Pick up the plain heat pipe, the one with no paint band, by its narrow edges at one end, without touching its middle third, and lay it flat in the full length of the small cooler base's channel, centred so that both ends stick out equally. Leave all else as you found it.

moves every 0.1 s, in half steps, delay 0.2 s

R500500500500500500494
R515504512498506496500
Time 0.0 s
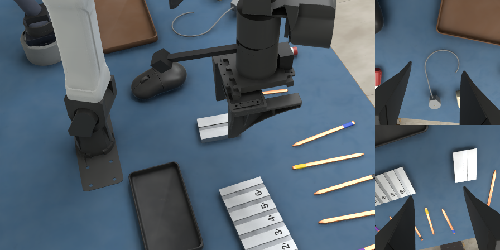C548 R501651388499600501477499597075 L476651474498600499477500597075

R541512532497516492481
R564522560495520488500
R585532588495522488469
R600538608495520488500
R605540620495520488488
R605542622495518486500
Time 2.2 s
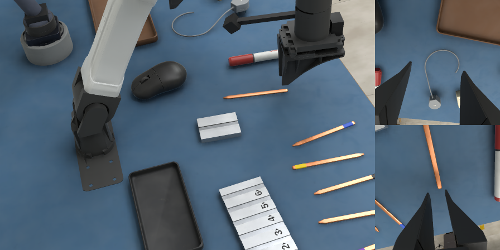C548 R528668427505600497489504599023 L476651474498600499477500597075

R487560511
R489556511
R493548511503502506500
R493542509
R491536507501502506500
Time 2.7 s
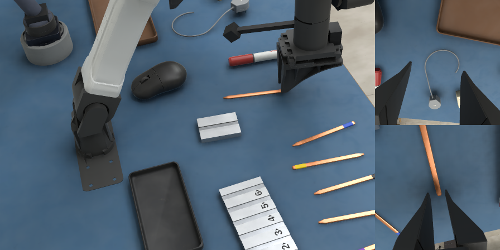C548 R528673427505600498489503599023 L476651474498600499477500597075

R488532505
hold
hold
R488528505501502506495
hold
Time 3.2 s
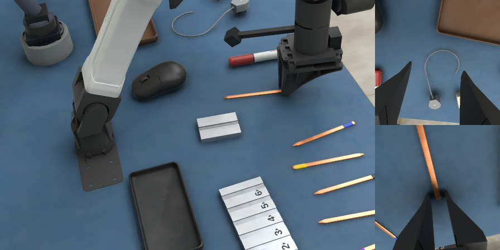C548 R528676428505600498489502599023 L476651474498600499477500597075

R488528503501502506496
hold
R488528503501502506495
hold
R488528503499500506497
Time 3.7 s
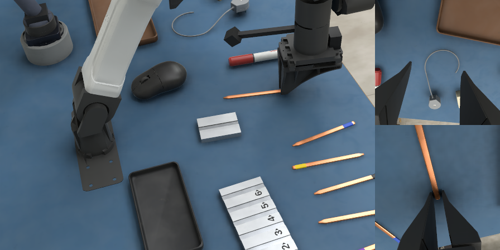C548 R528676428505600499489502599010 L476651474498600499477500597075

hold
R488522503
R484502502
R484476502499498506497
R490452497500492504500
R491432489500488500500
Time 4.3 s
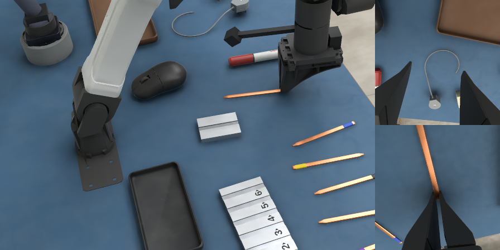C548 R528675428505600498489502599006 L476651474498600499477500597075

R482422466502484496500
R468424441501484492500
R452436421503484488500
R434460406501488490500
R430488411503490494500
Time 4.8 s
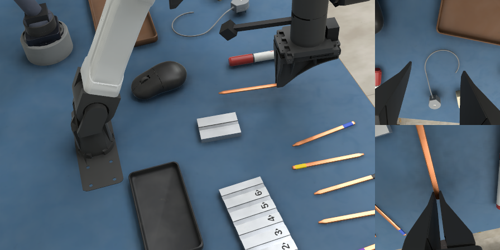C548 R525668424505600498484503599006 L476651474498600499477500597075

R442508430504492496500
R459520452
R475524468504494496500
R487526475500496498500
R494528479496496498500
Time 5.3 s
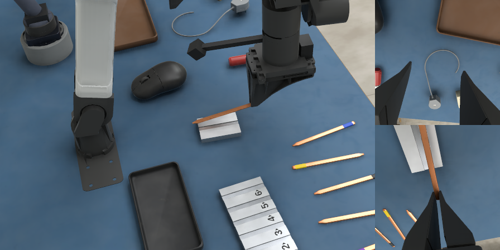C548 R513667410505600498483503598006 L476651474498600499477500597075

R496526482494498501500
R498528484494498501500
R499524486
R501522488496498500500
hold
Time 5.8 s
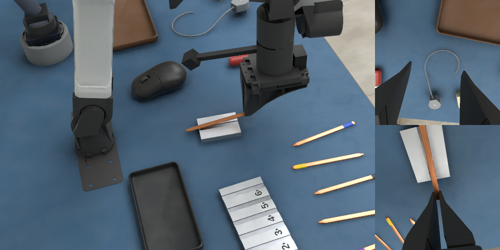C548 R510670407503600497482504598006 L476651474498600499477500597075

hold
R493508493493500513500
R485498495490502523500
R490498499489502529500
R500496502489500529500
R508498503490502523500
R507502505492500519500
R500504504
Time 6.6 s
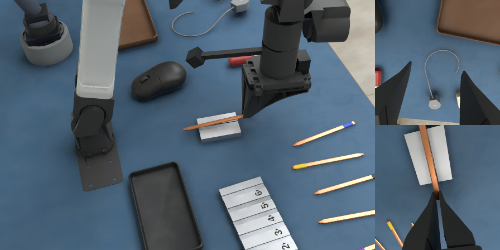C548 R510670407494600494482504598006 L476651474498600499477500597075

hold
R498500500
hold
R502502500
R502512498
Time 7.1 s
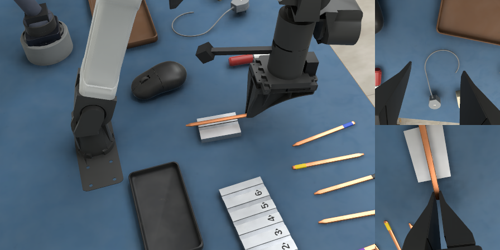C548 R510670408487599492481505598006 L476651474498600499477500597075

R499526494496500500500
R497530494
R495534494
R491532495
R491528495
R493524495494500505500
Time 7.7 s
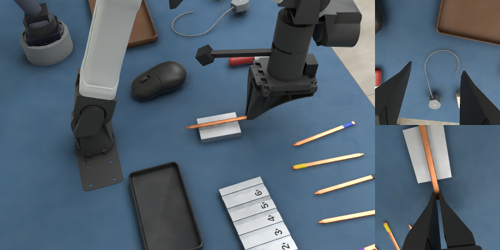C548 R510672408488599492481505598006 L476651474498600499477500597075

R493522493
R493520493494500505500
R493520493
hold
hold
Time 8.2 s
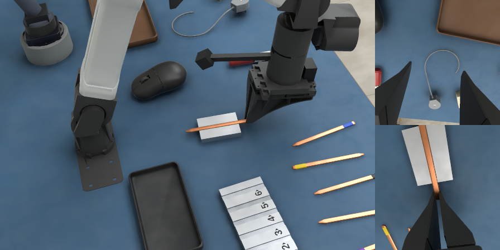C548 R510674407487599491481506598006 L476651474498600499477500597075

R483512496497500506500
R478508496497500510500
R476506496
hold
R478506496497500510500
hold
R481506496497500508516
R488506497499500506500
R492504499498500504500
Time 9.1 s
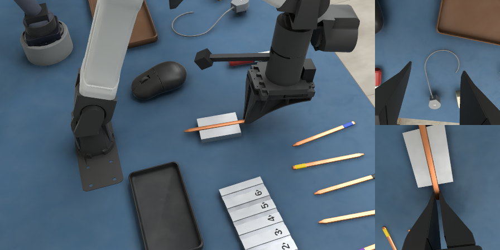C548 R509674407486599491481506598006 L476651474498600499477500597075

hold
R492502499498500504504
R492492499497500508500
R490476499497500512507
R492454499495500515500
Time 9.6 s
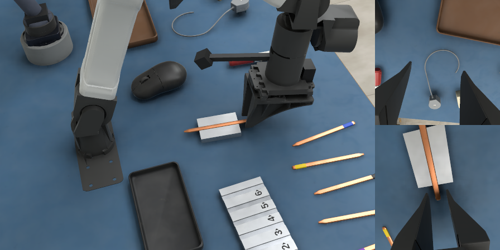C548 R509674407486599491481506598026 L476651474498600499477500597075

R500432502495500515511
R517414504497500510500
R529404507497500506508
R541408508498500502500
R545422509498500498500
